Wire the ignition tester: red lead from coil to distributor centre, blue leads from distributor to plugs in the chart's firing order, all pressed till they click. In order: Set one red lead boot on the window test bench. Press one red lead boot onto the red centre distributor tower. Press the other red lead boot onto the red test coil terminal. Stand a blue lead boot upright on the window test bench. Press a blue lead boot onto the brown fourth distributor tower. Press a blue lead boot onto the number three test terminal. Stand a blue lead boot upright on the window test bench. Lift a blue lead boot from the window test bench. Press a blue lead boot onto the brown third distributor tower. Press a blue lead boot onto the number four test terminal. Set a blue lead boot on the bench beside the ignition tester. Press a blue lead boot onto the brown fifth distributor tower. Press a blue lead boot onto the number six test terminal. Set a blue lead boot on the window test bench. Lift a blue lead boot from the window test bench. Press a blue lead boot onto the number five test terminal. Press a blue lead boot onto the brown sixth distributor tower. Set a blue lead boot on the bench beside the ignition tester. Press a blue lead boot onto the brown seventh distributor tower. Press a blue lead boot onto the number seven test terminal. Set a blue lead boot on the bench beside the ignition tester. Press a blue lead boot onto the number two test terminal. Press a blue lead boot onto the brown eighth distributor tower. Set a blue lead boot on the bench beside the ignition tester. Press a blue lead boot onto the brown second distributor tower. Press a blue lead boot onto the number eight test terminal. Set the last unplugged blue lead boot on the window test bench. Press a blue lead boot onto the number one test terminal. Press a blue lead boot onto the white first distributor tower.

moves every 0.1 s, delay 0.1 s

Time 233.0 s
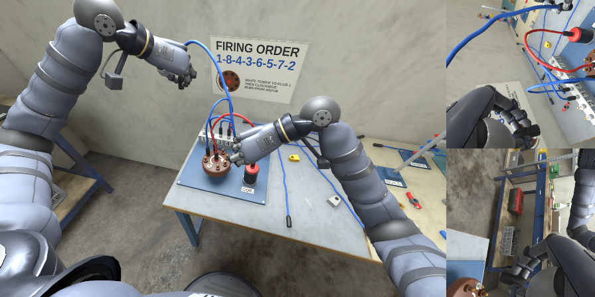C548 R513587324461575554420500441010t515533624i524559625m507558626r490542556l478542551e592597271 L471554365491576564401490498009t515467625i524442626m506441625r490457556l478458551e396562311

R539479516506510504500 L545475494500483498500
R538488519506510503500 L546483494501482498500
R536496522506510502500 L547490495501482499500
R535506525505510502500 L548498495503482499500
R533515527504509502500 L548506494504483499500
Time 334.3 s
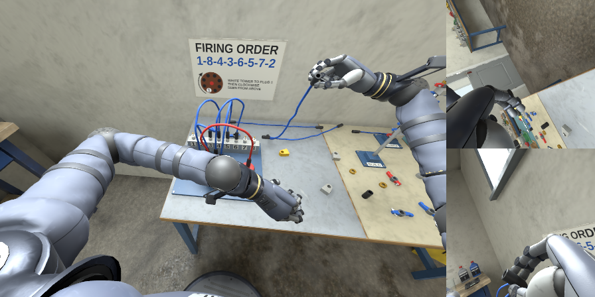C548 R558546353404522481473453584011t515533624i524559625m506559625r490543556l478542551e609577270 L539607299566551555451473583065t515493624i524413626m506413625r490460566l479461560e424578320

R498464512499507505500 L499503499
R498463509500507505500 L499503499
R497463506500507506500 L498504498500500501500
R496463500499507506500e506491497 L498505498
R494464494498506507500e510490494 L498505498
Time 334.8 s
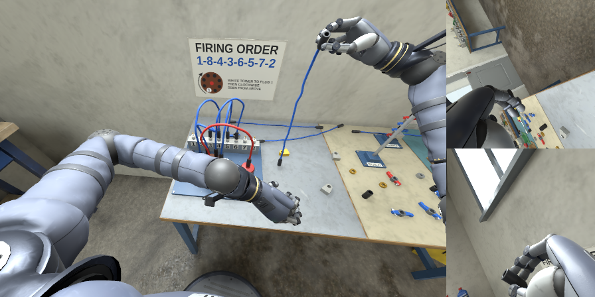C548 R557526358401512493488453587011t515533624i524559625m506559625r490543556l478542551e610572271 L539609298565552555451473583065t515493624i524413626m506413625r490460566l479461560e423579319

R493465487498505507500 L497506498499501501500
R492468481498505507500 L497506498
R490472474498504508500 L498507499
R490477468498503508500 L498508498
R491483462498501507500 L498507498500501501500
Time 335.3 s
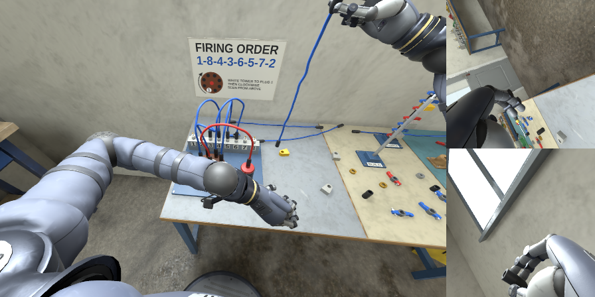C548 R551508345400497502503456590011t515533624i524559625m506559625r490543556l478542551e617569263 L537613297565553554453473584065t515493624i524413626m506413625r490460566l479461560e422580318

R492490458498499507500 L498506498
R495498456498497505500e518504468 L500506499
R498506456498496503500e515507468 L500506499
R502513458499494501500e508519472 L501504499500500499500
R506519463499493500500e503525475 L502503500501501498500
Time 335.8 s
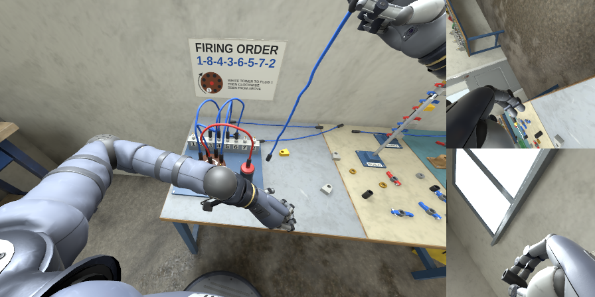C548 R550509324401490497501459591011t515533624i524559625m506559625r490543556l478542551e625573247 L537615297566553553453473584065t515493624i524413626m506413625r490460566l479461560e422582318

R511523469500492497500e498528480 L502502501501500498500
R514525475501491495500e495526485 L502501501501500497500
R517524483502490493500e493520494 L500499499502499497500
R518521490503490492500e491516503 L498500498502499497500
R518519496504490490500e492509510 L496503497502498496500
